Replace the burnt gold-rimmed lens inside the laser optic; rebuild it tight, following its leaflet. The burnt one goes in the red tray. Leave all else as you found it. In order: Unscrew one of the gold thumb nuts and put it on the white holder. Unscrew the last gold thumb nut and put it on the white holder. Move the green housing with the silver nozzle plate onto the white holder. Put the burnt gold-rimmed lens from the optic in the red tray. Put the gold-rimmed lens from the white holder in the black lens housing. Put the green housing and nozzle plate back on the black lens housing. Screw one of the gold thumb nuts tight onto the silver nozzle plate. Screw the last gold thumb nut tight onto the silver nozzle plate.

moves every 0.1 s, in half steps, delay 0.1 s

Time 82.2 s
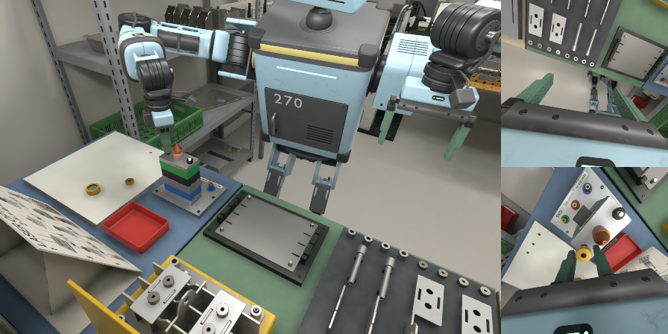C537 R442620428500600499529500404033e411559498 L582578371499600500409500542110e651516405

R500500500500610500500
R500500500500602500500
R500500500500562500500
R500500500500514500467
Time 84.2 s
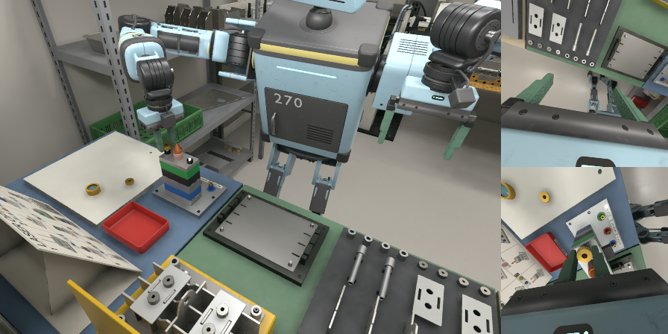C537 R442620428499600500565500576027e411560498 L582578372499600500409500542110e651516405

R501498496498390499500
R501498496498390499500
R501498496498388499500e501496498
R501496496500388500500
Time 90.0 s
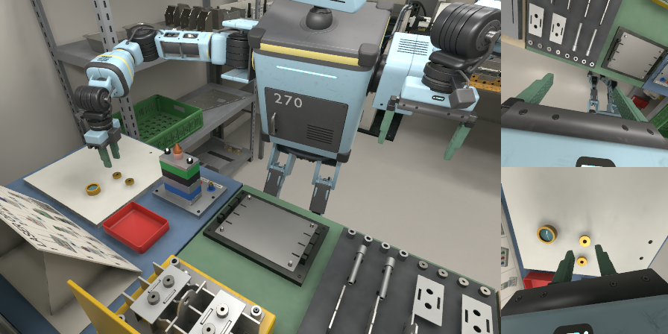C537 R392642443500600500513501599043e411572516 L582578371499600500409500542110e651516405

R556416480500450500540
R574432477502450501538
R586446471502454501500
R593458468501456498500
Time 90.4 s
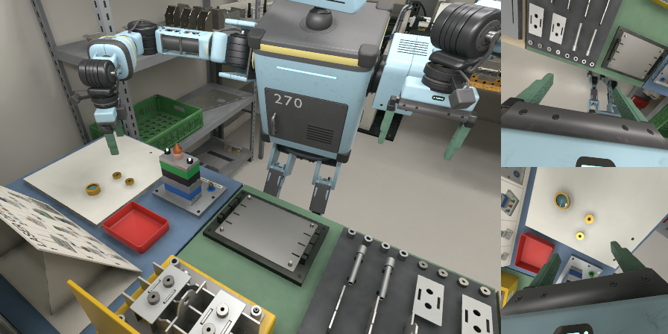C537 R404624439499600499476501597101e411567516 L582578371499600500409500542110e651516405

R594462467501456498500
R596462468501458498500e498472453
R596462468501458498500e501468447
R592464470500460500500e503470444
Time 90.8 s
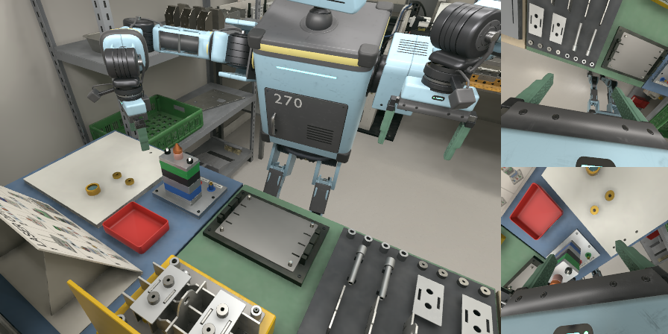C537 R425615431499600500445500584110e411563507 L582578371499600500409500542110e651516405

R588466472500462500500e506472444
R578468475498464499500
R564476479500470497500
R544494486501478498500
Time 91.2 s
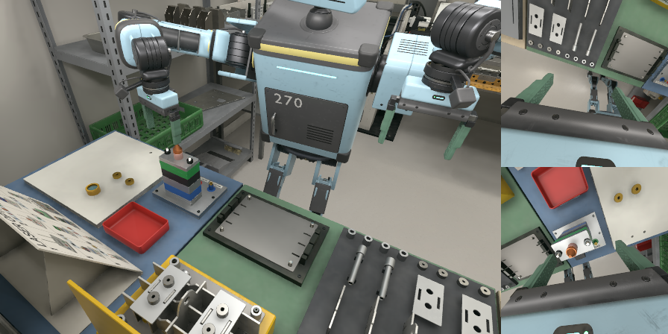C537 R444607425499600499423500564110e412556495 L582578371499600499409500542110e651516405

R526510490500480500500
R514522495500486500500
R506528499500494500500
R500526500
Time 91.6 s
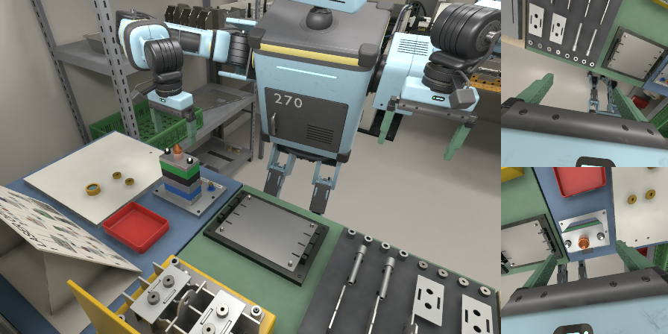C537 R451608423499600500414499552110e413556489 L582578371499600500409500542110e651516405

R498520499
R500514500
hold
R500502500
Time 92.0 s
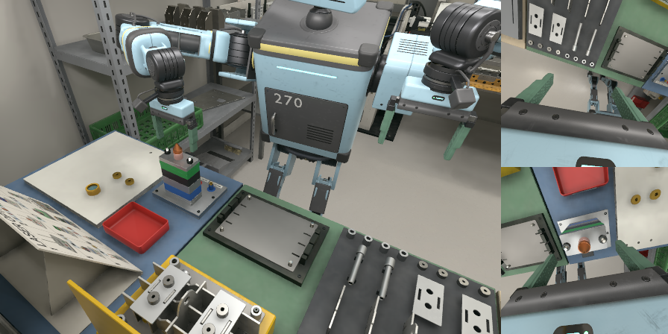C537 R451613423499600500414499551110e412558489 L582578371499600500409500542110e651516405

hold
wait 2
R498508499
R498518499
R500532500e500506497
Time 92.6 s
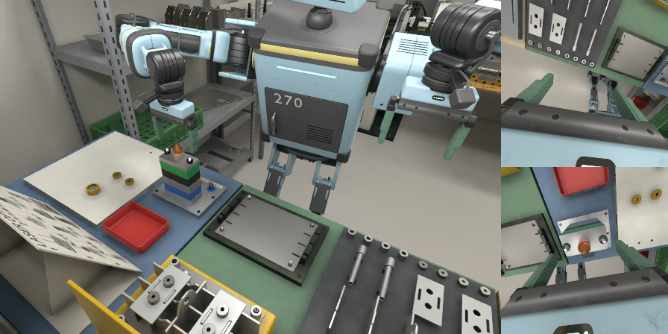C537 R451614423499600500414500551110e412558489 L582578371499600500409500542110e651516405

R500544500501500498500e497510500
R500548500e499516494
R500544500e499516494
R500542500e499516494
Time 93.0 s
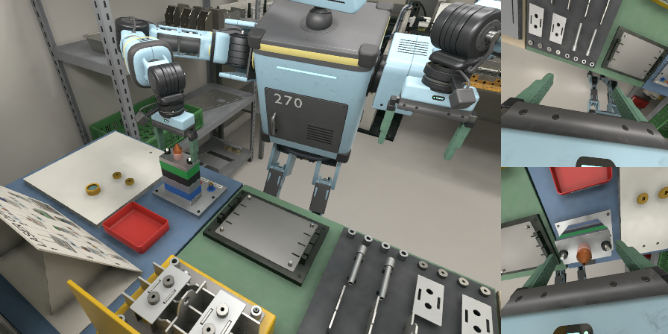C537 R451622422500600500414500551110e412561488 L582578371499600500409500542110e651516405

R500538500e498512499
R500530500
R500520500
hold
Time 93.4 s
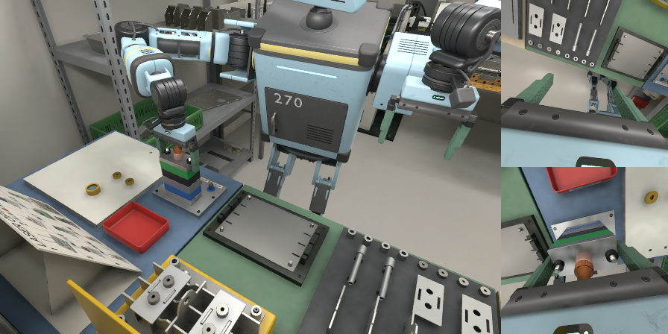C537 R451630422500600500414500551110e412563487 L582578371499600499409500542110e651515405

R500502500
R500500500500500500494
hold
hold
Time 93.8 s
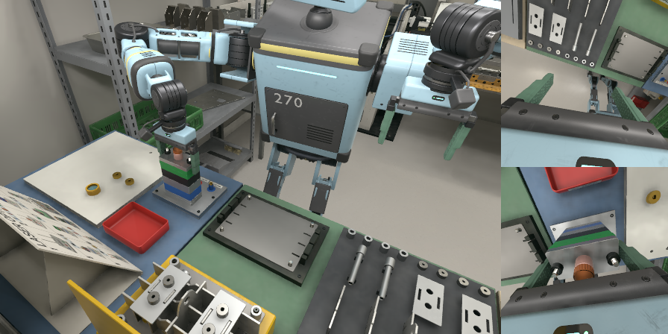C537 R451632422500600500414500551110e412564487 L582578371499600500409500542110e651516405

R500500500500500500494
hold
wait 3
R500494500
R500486500
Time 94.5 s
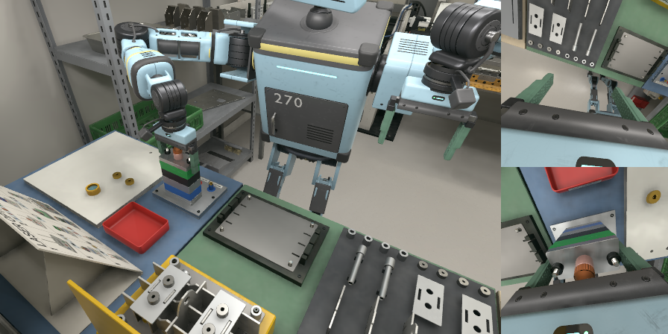C537 R451632422500600500414500551104e412564487 L582578371499600500409500542110e651516405

R500470500
R500454500
R500442500
R500432500
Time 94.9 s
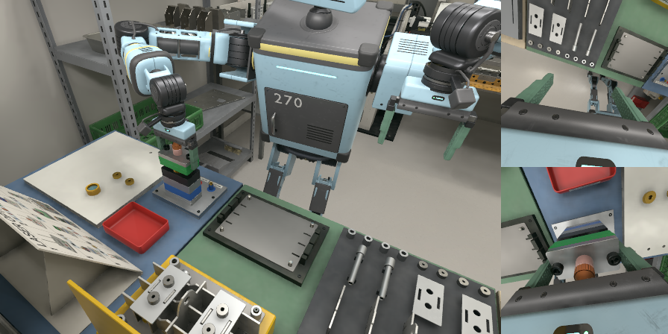C537 R451627423500600500414500551104e412562488 L582578371499600500409500542110e651516405

R500436500
R496448502500502500500
R485464509
R474478520500504500500
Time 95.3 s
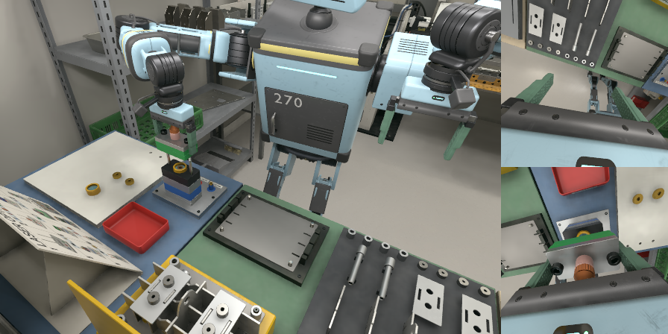C537 R450614423500600500414500551104e412558489 L582578371499600500409500542110e651516405

R460488532
R448494541500504500500e492510565
R436496549500506500500e496514573
R427496557500506500500e499522583
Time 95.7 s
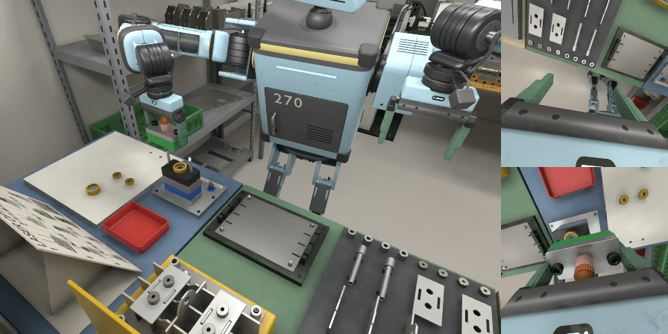C537 R442612429500600500416500554104e411560499 L582578371499600500409500542110e651516405

R421496563499508502500e505526588
R418498566499508502500
R420504564502508501500
R423518559502508501500
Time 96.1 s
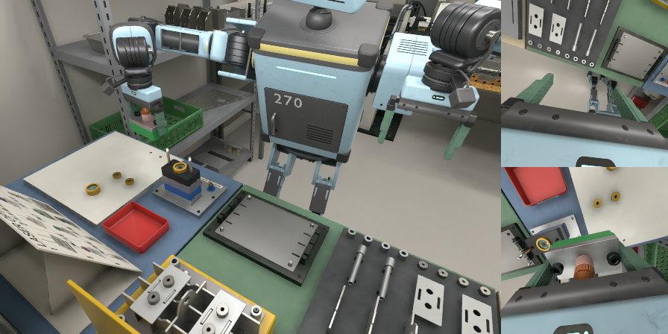C537 R425612443500600499419501558104e412566518 L582578371499600500409500542110e651516405

R436536549500508500500
R451554540500508500500
R468574525502508501500
R482590514502508501500
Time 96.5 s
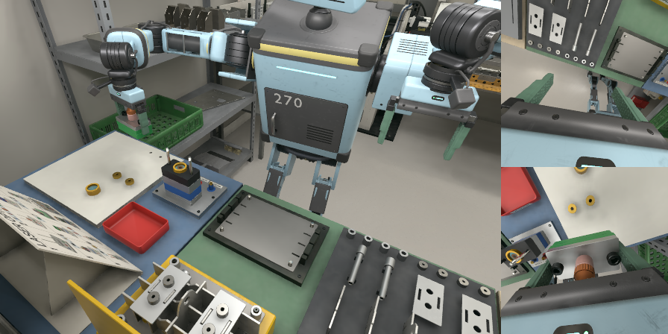C537 R412618453500600499422501562104e415572531 L582578371499600500409500542110e651516405

R494594505500508500500
R500590500500508500500
R503580500500506500500
R503568500499504502500
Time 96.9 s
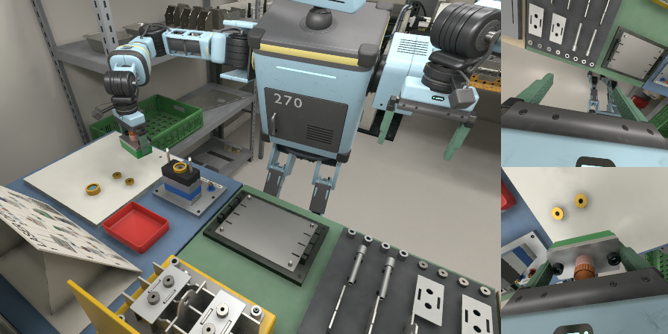C537 R408639456500600500426500567104e415573531 L582578371499600500409500542110e651516405

R504552498499504502500
R504538498
R503526500
R500520500
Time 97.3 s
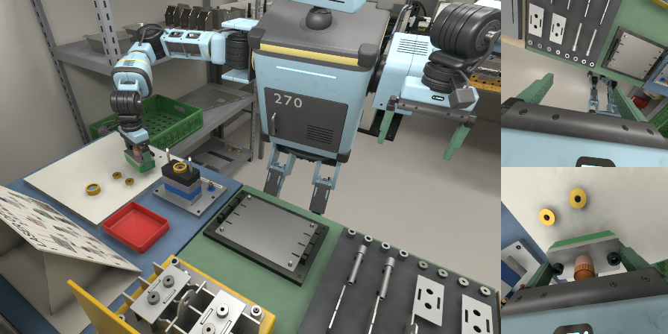C537 R408654456499600500428499570104e414574529 L582578371499600500409500542110e651516405

R501514498
R503510500
hold
hold
